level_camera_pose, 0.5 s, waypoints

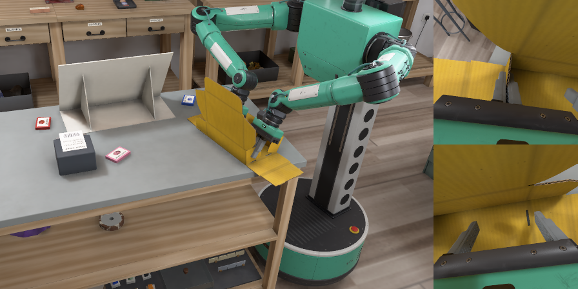R 90 929 1483, -31 91 -27, -62 2 78, 100. L 193 923 1335, -40 86 -31, -61 0 79, 2. Base. Camera 1823, 4 56 83, 100 -7 0
R522732621469591473438502578100 L548731584460586469439500579002 B500500500

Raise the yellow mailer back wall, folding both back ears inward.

R505730636483578440414518547100 L549732585451579462439500579000
